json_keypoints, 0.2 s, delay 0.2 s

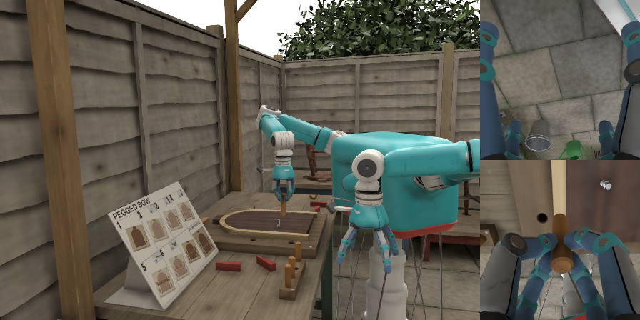R 343 -146 190, 1 1 -100, -98 -19 -1, 13, tips 0 -13 123, 14 0 122, 0 14 123, -12 0 122. L 350 405 186, 0 0 -100, 0 -100 0, 126, tips 0 73 123, 73 0 123, 0 -73 123, -73 0 123. Base. Camera 852 1161 557, -25 -95 -15, -96 26 -4
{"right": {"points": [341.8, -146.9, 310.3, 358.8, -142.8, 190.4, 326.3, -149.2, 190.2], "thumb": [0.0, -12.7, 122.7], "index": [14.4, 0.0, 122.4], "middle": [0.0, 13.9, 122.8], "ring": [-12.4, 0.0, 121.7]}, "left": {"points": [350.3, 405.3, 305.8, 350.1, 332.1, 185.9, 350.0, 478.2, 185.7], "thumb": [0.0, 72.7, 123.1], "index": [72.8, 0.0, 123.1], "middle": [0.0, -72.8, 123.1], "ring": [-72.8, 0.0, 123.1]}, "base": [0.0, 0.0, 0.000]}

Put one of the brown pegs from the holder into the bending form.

{"right": {"points": [317.7, -250.0, 310.8, 328.2, -247.8, 190.8, 308.6, -251.6, 190.7], "thumb": [0.0, 1.4, 114.6], "index": [-3.6, 0.0, 112.4], "middle": [0.0, -6.1, 110.8], "ring": [3.7, 0.0, 112.5]}, "left": {"points": [350.2, 405.2, 305.7, 350.1, 332.1, 185.8, 350.1, 478.2, 185.7]}}
